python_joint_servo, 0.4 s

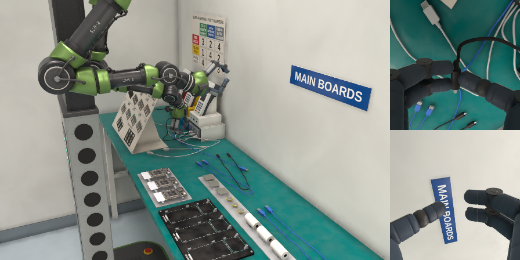R joints 1 -50 142 -1 -31 1, 391 -232 1264, 98 -4 19, -19 1 98, 20, tips 0 -19 129, 12 18 131, -12 19 131. L joints -22 -20 98 -36 -58 -112, 359 166 890, -1 -1 -100, 85 53 -1, 5, tips 0 12 129, 12 -10 131, -12 -10 131. Torso joints 842. Base. Camera -229 -1321 1557, 38 85 -38, 91 -41 0
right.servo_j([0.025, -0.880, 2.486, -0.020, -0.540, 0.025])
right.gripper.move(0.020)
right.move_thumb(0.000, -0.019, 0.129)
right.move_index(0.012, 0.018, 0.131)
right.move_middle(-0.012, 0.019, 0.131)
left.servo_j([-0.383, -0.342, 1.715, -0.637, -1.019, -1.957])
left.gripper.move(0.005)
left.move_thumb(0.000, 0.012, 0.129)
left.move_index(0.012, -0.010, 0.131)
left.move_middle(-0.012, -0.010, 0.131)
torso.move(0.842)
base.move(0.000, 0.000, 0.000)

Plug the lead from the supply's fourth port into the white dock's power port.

right.servo_j([0.024, -0.880, 2.486, -0.022, -0.540, 0.027])
right.gripper.move(0.021)
right.move_index(0.012, 0.019, 0.131)
left.servo_j([-0.049, -0.188, 1.622, -0.672, -1.166, -1.849])
left.gripper.move(0.000)
left.move_thumb(0.000, 0.009, 0.127)
left.move_index(0.012, -0.007, 0.129)
left.move_middle(-0.012, -0.006, 0.129)
